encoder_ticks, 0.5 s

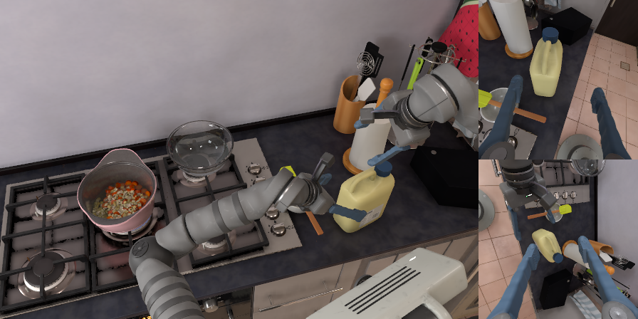R joints 127 42 -77 106 -117 123 108, 472 -149 441, 45 13 -88, 87 12 47, 72. L joints 76 23 -65 115 -131 74 -2, 489 -132 225, 27 -74 -61, -94 -34 -1, 124. Camera -152 257 1122, 67 -12 -73, -18 -98 0
3498,2523,1167,3253,721,3450,3272,72,2914,2311,1314,3357,559,2895,2023,124

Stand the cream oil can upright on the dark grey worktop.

done
